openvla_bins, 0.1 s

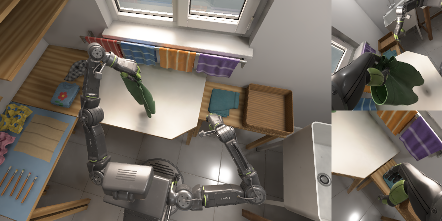R 261 88 978, 6 38 92, -10 -92 38, 50, tips 15 14 124, 21 79 125, 4 79 125, -12 80 122, -27 82 109. L -159 -154 835, 14 39 91, -99 0 16, 0, tips 24 -61 113, 21 -73 125, 5 -39 121, -13 -52 122, -27 -53 109. Base. Camera 1887, -7 -39 -92

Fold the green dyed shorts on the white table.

128 128 128 128 128 128 133 128 128 128 128 128 128 128 128 128 128 128 128 128 128 128 128 128 128 128 128 128 0 128 128 128 128 128 128 128 128 128 128 128 128 128 128 128 137 124 128
